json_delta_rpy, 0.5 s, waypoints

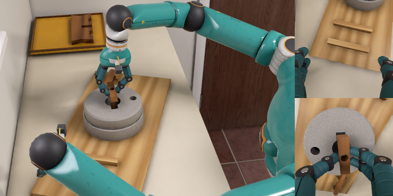R 616 -129 143, 13 3 -99, 93 34 13, 15, tips 0 -16 145, 12 16 146, -12 16 146. L 662 190 124, 6 -56 -82, -99 -11 -1, 126, tips 0 75 145, 12 -75 147, -12 -74 147. Base. Camera 394 862 878, 9 -79 -61, -99 -11 0

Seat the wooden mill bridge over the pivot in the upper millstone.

{"right": {"position": {"x": 0.0, "y": -0.2, "z": -13.4}, "grip": 0.01, "thumb": {"thumb_x": 0.0, "thumb_y": 9.7, "thumb_z": -3.4}, "index": {"index_x": 0.0, "index_y": -8.5, "index_z": -2.7}, "middle": {"middle_x": 0.0, "middle_y": -7.6, "middle_z": -3.2}}, "left": {"position": {"x": 0.6, "y": -0.4, "z": -0.3}, "rotation": {"roll": -0.7, "pitch": 0.2, "yaw": -0.3}, "thumb": {"thumb_x": 0.0, "thumb_y": 0.3, "thumb_z": -0.2}, "index": {"index_x": 0.0, "index_y": -0.4, "index_z": -0.4}, "middle": {"middle_x": 0.0, "middle_y": 0.1, "middle_z": 0.1}}, "base": {"forward": 0.1, "left": 0.1, "turn_left": 0.0}}
